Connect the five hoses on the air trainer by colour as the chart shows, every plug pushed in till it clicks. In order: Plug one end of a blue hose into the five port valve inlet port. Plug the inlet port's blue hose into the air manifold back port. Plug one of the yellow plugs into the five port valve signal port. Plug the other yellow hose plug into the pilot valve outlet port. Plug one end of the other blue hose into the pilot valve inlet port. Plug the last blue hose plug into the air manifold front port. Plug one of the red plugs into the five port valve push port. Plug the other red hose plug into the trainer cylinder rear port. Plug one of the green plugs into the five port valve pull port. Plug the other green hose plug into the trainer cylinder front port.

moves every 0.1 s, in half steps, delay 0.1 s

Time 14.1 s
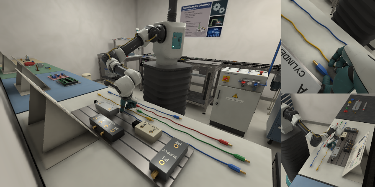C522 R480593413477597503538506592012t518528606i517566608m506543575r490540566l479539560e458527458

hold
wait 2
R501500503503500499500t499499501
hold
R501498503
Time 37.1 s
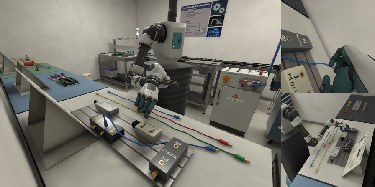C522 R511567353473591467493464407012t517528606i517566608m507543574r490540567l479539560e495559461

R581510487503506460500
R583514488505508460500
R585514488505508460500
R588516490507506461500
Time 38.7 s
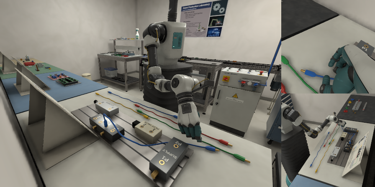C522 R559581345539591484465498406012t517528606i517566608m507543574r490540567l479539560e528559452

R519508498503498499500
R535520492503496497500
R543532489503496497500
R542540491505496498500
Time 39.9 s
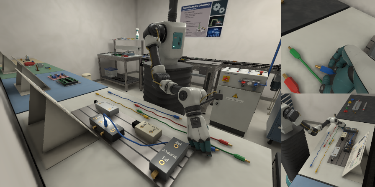C522 R569594342541590488468502405012t518528606i517566608m507543574r490540567l479539560e536556449

Rt500505500i501495500
hold
Ri501495500
Ri500495500
Ri500495500
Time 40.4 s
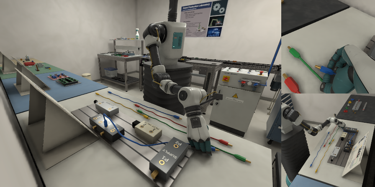C522 R569594342541590488468502405005t518532606i518560608m507543574r490540567l479539560e536556449

Rt499503500i500498500
Rt500502499i501497499r500500499l500500499
Rt500505497i501494497m500500497r500500497l500500497
Rt500508496i501491496l501500497
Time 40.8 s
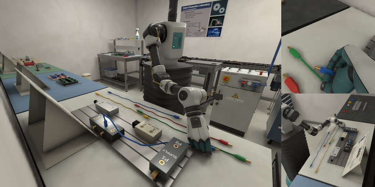C522 R569594342541590488468502405003t518533606i519558608m507544573r490540565l478539558e536556449

Rm500500497r500500497
Rt500508497m500500497r500500497l501501498
Rm500500497r500500497l501501498
Rm500500497r500500497l500500498
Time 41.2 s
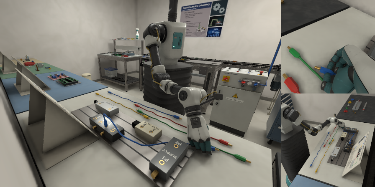C522 R569594342541590488468502405002t518533606i518557608m507544569r490540561l479540555e536556449

Rm500500497r500500497l500500498
hold
R501494503t501511494i502489494m500500497r499501498l500501498
R501468503498498504500t502519489i504482488m500501498
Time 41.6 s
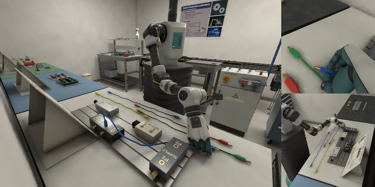C522 R569594342541591488468502405002t518534606i518557608m507544565r490540559l479540553e536556449

R503436499497496507500t503526483i506476482l500501499
R503418495492490518500t503525484i505478483m500501499r500501499l500501499
R502420492489486528500t502521487i504480486m500501498r500501498l500501498
R490436489489484534500t501516490i503484489m500501497r500501498
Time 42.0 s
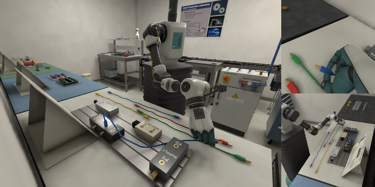C522 R568581341531594486474495404001t518535606i519557608m507545563r490541557l478542551e538554447

R477452483490482537500t501512493i503487492r500501498
R466468478491482538500i502487492m499500500r500501499
R458476476491482538500m500500501r500502500
R454480475493484539500
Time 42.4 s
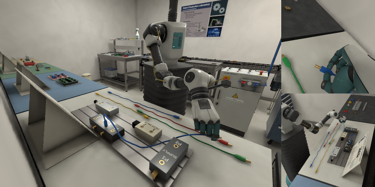C522 R561574336508598483488484402002t518535606i518557608m506546562r490543555l478542550e539552443

R452484476496484538500
R448486474496484538500
R444486474496482538500
R443488476498484539500
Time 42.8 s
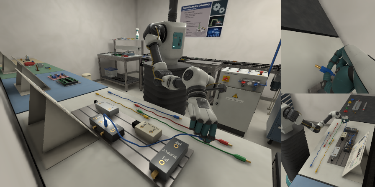C522 R550572330485597480504480402002t519535606i519557609m507546562r490544556l478542550e536549439

R441486475498484539500
R441488475499484539500
R439488474499484539500t501514492i503486491
R438488476502484538500t501516490i503483489
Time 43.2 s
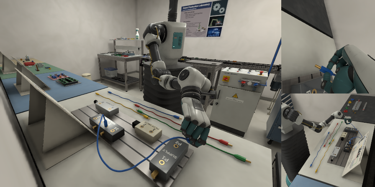C522 R537570325462589477520484403002t518535606i518557608m507546562r490544556l478542550e532546435

R438488476502484538500t501519489i504481487
R438490478503482537500i504482487
R439492479504482535500i504481486
R447494482504484530500i504482487
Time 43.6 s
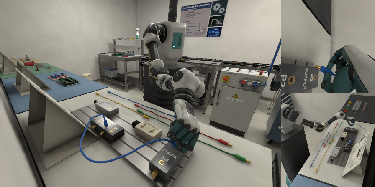C522 R523569319443578473535493407001t518535606i518557609m507546562r490544556l478542550e528543432

R458496487504488524500t501514492i503485490r500500499
R477498494502494514500t501512493i503487492
R491496500
Rr499500500
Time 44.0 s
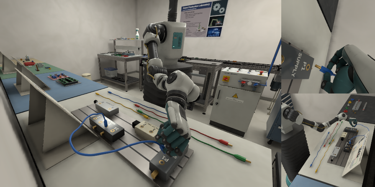C522 R517569317436572472540500409002t518535606i518557609m507546562r490543555l478542550e526542430

hold
hold
hold
hold
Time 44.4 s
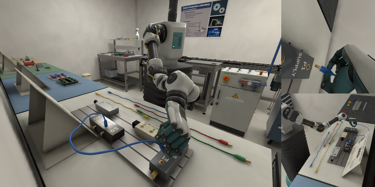C522 R517569317436572472540500408002t518535606i518557609m507546562r489543555l478542550e526542430

R500496504
hold
hold
hold
hold
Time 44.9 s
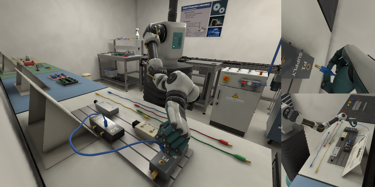C522 R517569317436572472540500408002t518535606i518557609m507546562r489543555l478542550e526542430

R499496502
R485504495
R471514487503500499500
R469522486
R480524491
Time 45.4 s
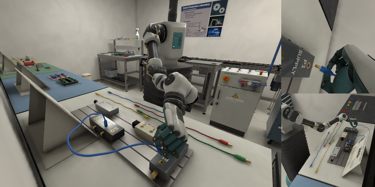C522 R513571315436572473540501408002t518535606i518557609m507546562r489543555l478542550e524540428

R492518498
R498508504
R501502503
R500502504
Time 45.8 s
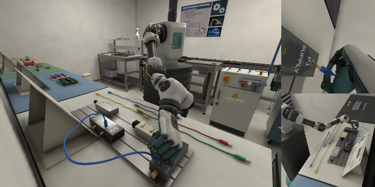C522 R511575314436572473540501408002t518535606i518557609m507546562r489543555l478542550e524540428

R501500503
hold
Rt501515492i504484490l500500501
Rt501518490i504482488
